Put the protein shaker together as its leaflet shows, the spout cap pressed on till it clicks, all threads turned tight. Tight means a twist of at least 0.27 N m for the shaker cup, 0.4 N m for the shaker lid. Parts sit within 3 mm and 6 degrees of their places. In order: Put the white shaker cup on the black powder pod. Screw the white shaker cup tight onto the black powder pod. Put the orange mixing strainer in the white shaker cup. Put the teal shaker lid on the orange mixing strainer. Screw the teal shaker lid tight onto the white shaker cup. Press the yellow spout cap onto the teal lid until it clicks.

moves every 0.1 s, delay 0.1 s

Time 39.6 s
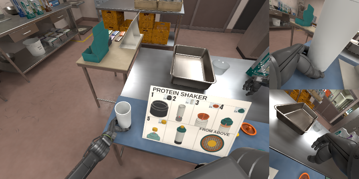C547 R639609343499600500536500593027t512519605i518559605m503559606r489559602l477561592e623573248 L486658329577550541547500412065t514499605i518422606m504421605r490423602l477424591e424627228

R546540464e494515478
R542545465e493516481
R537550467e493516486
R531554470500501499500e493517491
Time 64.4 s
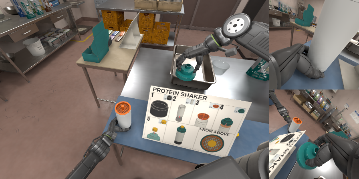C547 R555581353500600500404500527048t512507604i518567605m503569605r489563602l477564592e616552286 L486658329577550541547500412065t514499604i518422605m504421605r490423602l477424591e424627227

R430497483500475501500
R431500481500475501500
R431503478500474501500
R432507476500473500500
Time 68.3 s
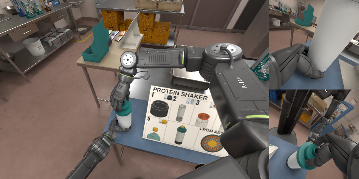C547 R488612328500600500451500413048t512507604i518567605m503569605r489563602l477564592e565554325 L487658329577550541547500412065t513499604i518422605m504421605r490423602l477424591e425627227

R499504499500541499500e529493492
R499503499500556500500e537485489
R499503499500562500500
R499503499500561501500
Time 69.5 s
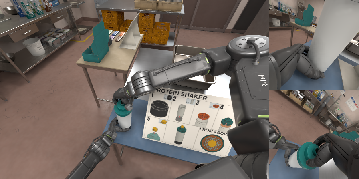C547 R487613329501600499422502563048t511507604i518567605m503569605r489564602l477564592e577547321 L487658329577550541547500412065t513499604i518422606m504421605r490423602l477424591e425627228

R498502501501566501500e438479513
R499502501501566500500e422453506
R500502501501566499500e412438495
R501502502502566498500t505518498e412439485
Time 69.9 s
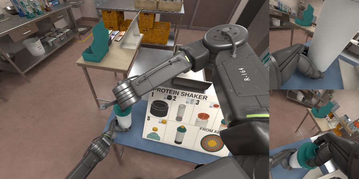C547 R486613329499600498485502599048t511508604i518567605m503569605r489563602l477564592e561542325 L486658329577550541547500412065t513500604i518422606m504421605r490423602l477424591e424627228

R502501503502566498500e419451478
R502501502502563499500e431466476
R501501501501546499500
hold
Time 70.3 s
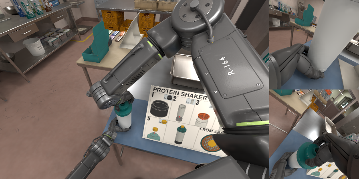C547 R487613330500600500554500584048t513508604i518567606m503569605r489563602l477564592e535525320 L487658329577550541547500412065t513499604i518422606m504421605r490423602l477424591e425627228

hold
hold
hold
R500501500500501500500
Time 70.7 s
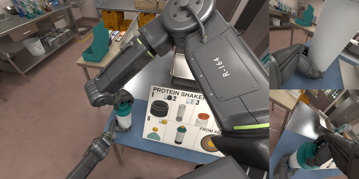C547 R487613330500600500565500576048t514508604i518567606m503569605r489563602l477564592e529523318 L486658329577550540547500412065t513499604i518422606m504421605r490423602l477424591e425627228

Rt502517498i499489498r500497499
Rt501509500i499494500m500497500r500499500e495497497
R501500499t500501500i501500500m500500501r500501500
R501499499t500499500i500501500m500501500l500501500e494492494
R502498498t501499500i500502500m500502500r500502500l500502500e494491494
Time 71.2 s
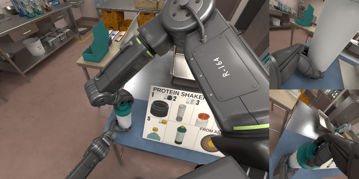C547 R487613330500600500566500575049t513507605i518568606m503570605r489563602l477564592e529522317 L486658329577550540547500412065t513499604i518422606m504421605r490423602l477424591e425626227

R502497498500489500500t501498500i500502500m500502499r500502500l500503500e499488493
R502498498500469500500t500497500i500502500m500503500r500503500l500504500
R501498498500451500500t500493500i500509500m500508500r500513500l500510500e528491503
R501499498500440500500t499488500i499514500m500513500r501517500l500515497
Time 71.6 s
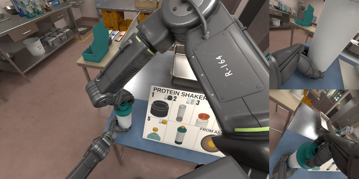C547 R487613330500600500556500583054t514505604i519571606m503572605r489566602l477567592e529518315 L487658329577550541547500412065t513499604i518422606m504421605r490423602l477424591e425627227

R500499498500437500500t499485498i499517498m500516499r501519500l500515495e555507513
R500500497500435500500t500485495i499516495m500517496r501516497l501515492e572525518
R500500497500435501500m500511497r500514496l500512493e586543519
R501499498500435501500t500494497l499510494e590551513
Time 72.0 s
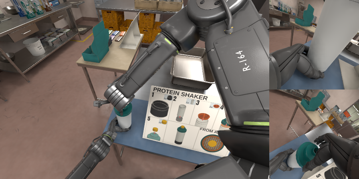C547 R487613329501600499490501600080t513490603i518589604m503590604r490587602l477582589e545519319 L487658329577550541547500412065t513499604i518422606m504421605r490423602l477424591e425627227

R502499499500435501500l499505497e580546503
R503500500500435501500r500501500e562533495
R502500500500439502500l500502498e540514492
R501499500500446503500l500503498
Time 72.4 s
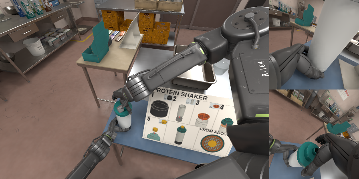C547 R487613328503600499425503566080t513484600i517595601m503595602r489596599l477591584e570533321 L486658329577550541547500412065t513499604i518422606m504421605r490423602l477424591e424626227

R500498501500454503500e503488496
R499497502501458502500l499502498e506505500
R499498502501457502500l499501499
R500499501500453502500
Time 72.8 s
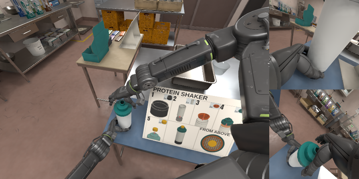C547 R487613328502600500401502514080t513484600i517595601m503595602r489596599l477593582e574532320 L486658329577550541547500412065t513499604i518422606m504421605r490423602l477424591e425627227

R501499500499447501500
R501499499499441501500
R500499498499437501500e472530512
R500499498498436501500
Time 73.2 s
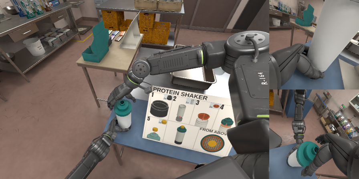C547 R488613329502600501409502459080t513484600i517595601m503595602r489596599l476593582e575546322 L486658329577550541547500412065t513499604i518422606m504421605r490423602l477424591e424626227

R500505498499449501500
R500513499499469500500t500501501i500498501m500499501r500499501l500499501e474512506
R500516499t500505503i500494503m500495503r500495503l500495504e485508503
R500513499t500506503r500494503
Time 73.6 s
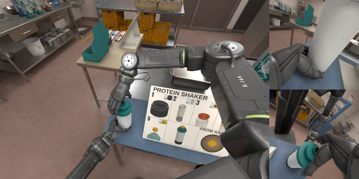C547 R488614329500600500448500414080t513484600i517595601m503595602r489596599l476593582e565553325 L487658329577550541547500412065t513499604i518422606m504421605r490423602l477424591e425627227

R500508499t500507503i500495503m500494502r500494502l501495503
R500505500t500506502i500496502m500494501r500494501l501495503
R500503500t500501500i500496501m500494500r500495500
R500503499i500498501m500495500r500495500l500499501
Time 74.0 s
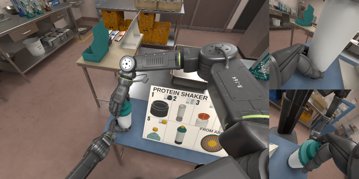C547 R488618329500600500451500413080t513489603i517589604m503588605r489588602l477587586e563554326 L486658329577550541547500412065t513499604i518422606m504421605r490423602l477424591e425627227

R500503499i500501500m500495500r500496500l500498501
R501503499t500508502i500495501m500498500r500495500l500496502
R501503500t500523504i500485503m500496500
R501503500500501500500t501536503i500478503m500492500r500498500
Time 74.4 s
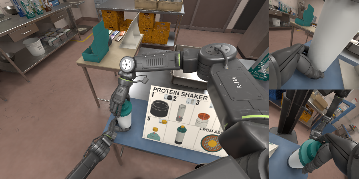C547 R488618329500600500451500413080t513488603i517588604m503584605r490582602l477584588e563554326 L486658329577550541547500412065t513499604i518422606m504421605r490423602l477424591e425627227

R500504500500515500500t501539502i499478503
R500505500501535500500m500492501e526496495
R500505500501552500500e535487491 Li500518500r500506500
R500505500501561500500t501537502r500499500e536478489
